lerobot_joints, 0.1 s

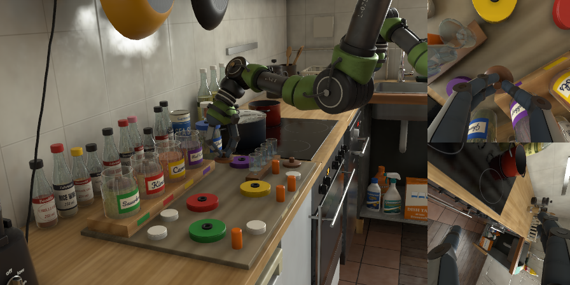R joints 37 -21 141 0 -111 -1, 352 -424 229, 61 -44 -65, 53 -38 76, 126, tips 0 -75 146, 12 74 147, -12 74 147. L joints -18 12 86 -39 -89 -105, 558 143 86, 1 0 -100, 50 87 0, 5, tips 0 13 144, 12 -8 146, -12 -10 146. Torso joints 816. Base. Camera -113 1100 460, 57 -77 -28, -81 -58 -6
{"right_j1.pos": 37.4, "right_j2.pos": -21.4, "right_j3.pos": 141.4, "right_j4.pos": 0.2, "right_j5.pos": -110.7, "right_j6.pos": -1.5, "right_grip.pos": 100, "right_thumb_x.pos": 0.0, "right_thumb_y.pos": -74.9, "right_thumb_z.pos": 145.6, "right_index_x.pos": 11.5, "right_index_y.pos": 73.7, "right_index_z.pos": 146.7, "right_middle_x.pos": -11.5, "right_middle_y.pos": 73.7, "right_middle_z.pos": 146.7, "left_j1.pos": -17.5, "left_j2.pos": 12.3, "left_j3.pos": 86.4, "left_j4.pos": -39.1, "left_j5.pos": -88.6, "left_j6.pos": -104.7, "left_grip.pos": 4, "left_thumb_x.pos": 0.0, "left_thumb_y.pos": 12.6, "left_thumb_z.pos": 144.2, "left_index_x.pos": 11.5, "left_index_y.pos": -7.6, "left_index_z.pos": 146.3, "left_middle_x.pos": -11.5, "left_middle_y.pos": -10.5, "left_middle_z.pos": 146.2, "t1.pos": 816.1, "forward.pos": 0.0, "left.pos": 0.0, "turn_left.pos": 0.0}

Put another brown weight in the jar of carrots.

{"right_j1.pos": 37.4, "right_j2.pos": -21.3, "right_j3.pos": 141.4, "right_j4.pos": 0.2, "right_j5.pos": -110.7, "right_j6.pos": -1.4, "right_grip.pos": 100, "right_thumb_x.pos": 0.0, "right_thumb_y.pos": -74.8, "right_thumb_z.pos": 145.6, "right_index_x.pos": 11.5, "right_index_y.pos": 73.6, "right_index_z.pos": 146.7, "right_middle_x.pos": -11.5, "right_middle_y.pos": 73.6, "right_middle_z.pos": 146.8, "left_j1.pos": -14.2, "left_j2.pos": 14.9, "left_j3.pos": 93.8, "left_j4.pos": -38.0, "left_j5.pos": -94.8, "left_j6.pos": -113.5, "left_grip.pos": 0, "left_thumb_x.pos": 0.0, "left_thumb_y.pos": 3.8, "left_thumb_z.pos": 140.6, "left_index_x.pos": 11.5, "left_index_y.pos": -1.0, "left_index_z.pos": 143.9, "left_middle_x.pos": -11.5, "left_middle_y.pos": -3.1, "left_middle_z.pos": 143.5, "t1.pos": 816.1, "forward.pos": 0.0, "left.pos": 0.0, "turn_left.pos": 0.0}
